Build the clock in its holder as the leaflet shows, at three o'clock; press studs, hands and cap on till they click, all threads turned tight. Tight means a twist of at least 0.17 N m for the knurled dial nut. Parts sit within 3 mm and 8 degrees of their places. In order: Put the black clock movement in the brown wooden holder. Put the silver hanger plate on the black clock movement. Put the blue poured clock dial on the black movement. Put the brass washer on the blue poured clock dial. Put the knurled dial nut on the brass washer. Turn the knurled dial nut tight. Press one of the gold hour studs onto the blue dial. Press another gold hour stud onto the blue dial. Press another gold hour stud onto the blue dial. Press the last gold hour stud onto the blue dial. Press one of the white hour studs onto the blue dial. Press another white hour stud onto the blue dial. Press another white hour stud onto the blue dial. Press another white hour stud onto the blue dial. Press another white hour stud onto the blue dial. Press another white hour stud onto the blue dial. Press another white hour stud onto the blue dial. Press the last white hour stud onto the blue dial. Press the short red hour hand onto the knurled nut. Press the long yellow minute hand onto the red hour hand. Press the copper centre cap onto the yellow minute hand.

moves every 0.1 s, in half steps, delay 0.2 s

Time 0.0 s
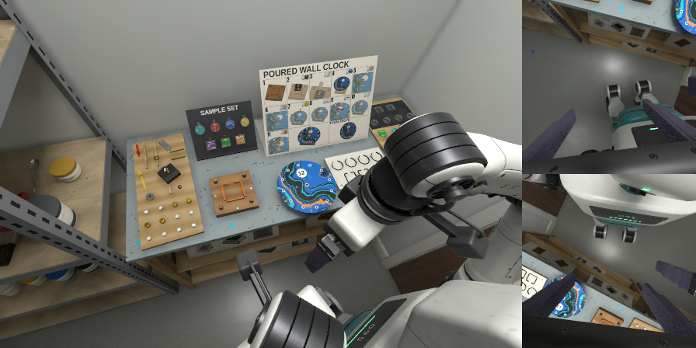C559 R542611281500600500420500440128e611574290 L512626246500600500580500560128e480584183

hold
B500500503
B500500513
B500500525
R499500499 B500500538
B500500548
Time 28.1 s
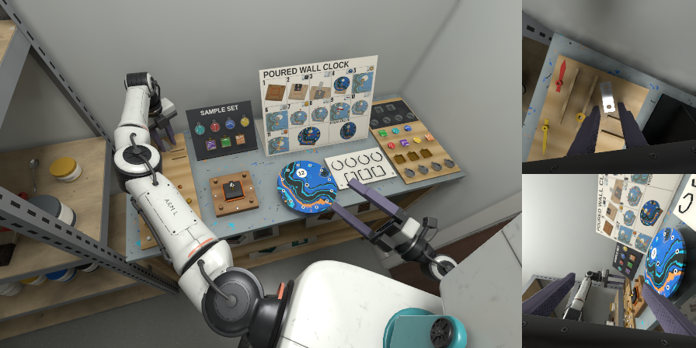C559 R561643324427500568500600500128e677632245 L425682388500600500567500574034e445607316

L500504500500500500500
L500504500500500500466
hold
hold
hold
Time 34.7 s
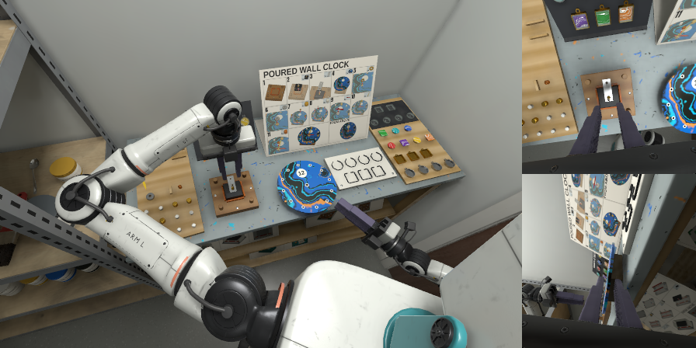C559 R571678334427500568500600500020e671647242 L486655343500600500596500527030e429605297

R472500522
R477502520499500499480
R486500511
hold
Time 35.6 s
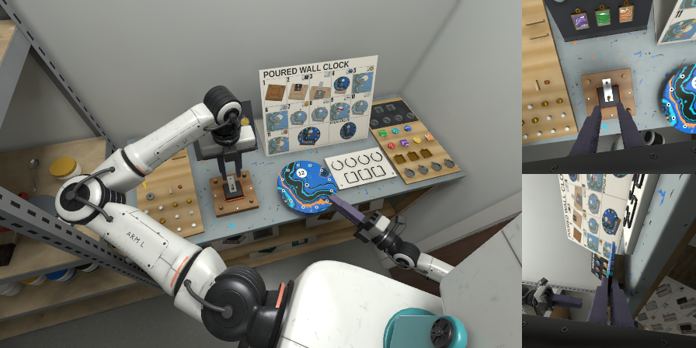C559 R565678339427500568500600500006e667650247 L486655343500600500596500527030e429605297

R497454500
R487454499
R477464497
R473468498
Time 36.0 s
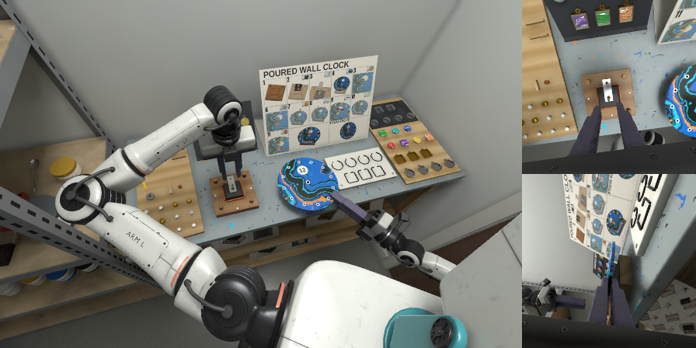C559 R565671339427502568501600499006e668650245 L486655343500600500596500527030e429605297

R475470497e479532490
R456474493503500503500
R432484491
R417494492
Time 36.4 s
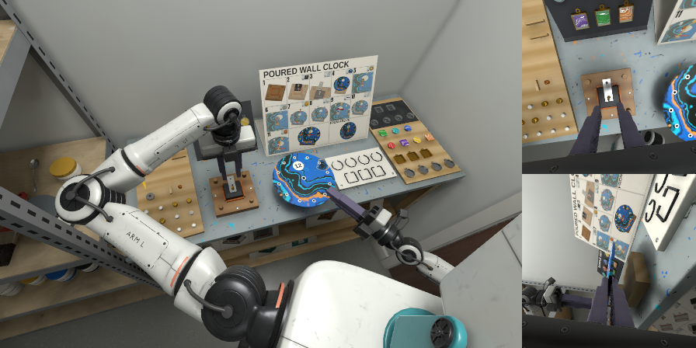C559 R558665338427500568500600500006e664655245 L487655343500600500596500527030e429605297

R404502491
R394502490e436494577
R388500487e423500573
R387502488500500500500
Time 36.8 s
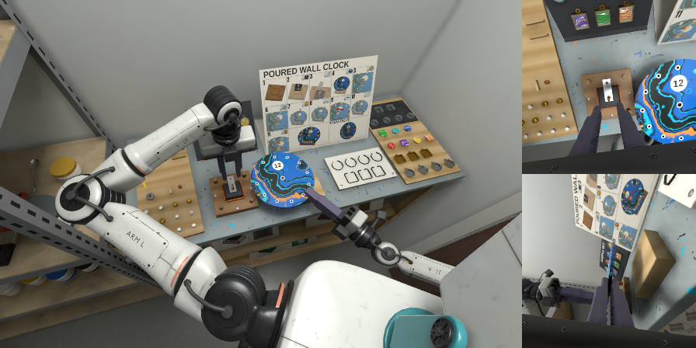C559 R537665337427500569500600500006e654652262 L487655343500600500596500527030e430605297

R387502488
R391500487
R411500490
R436498493e442502518
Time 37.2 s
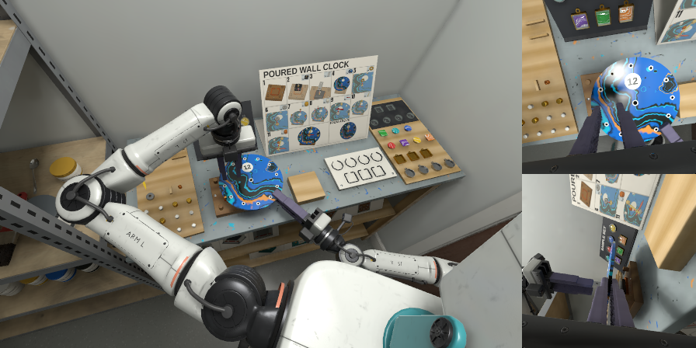C559 R513666334428500569500600500006e634655272 L486655343500600500596500527030e430605297

R467498496e469496511
R490498499e491500503
Re500502500
hold
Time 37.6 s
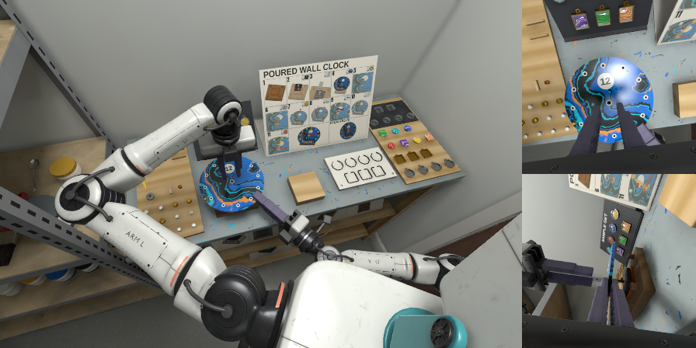C559 R504666333427500569500600500006e626655275 L486655343500600500596500526030e430605297

L500498500
R500504500
R500508497
R500510497500502500500
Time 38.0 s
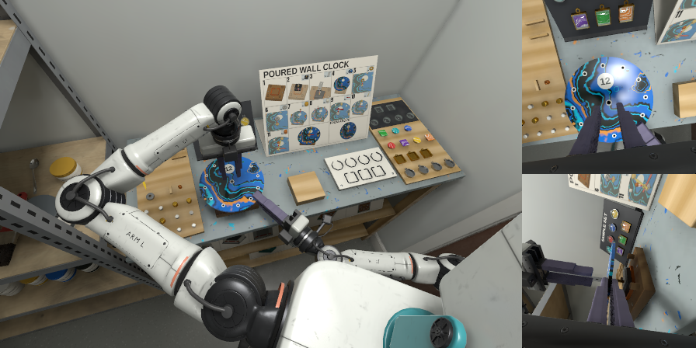C559 R504666333427500569500600500006e626655275 L486655343500600500596500527030e430605297

R500510500
R499510499
R500510500
R500510500501500501500
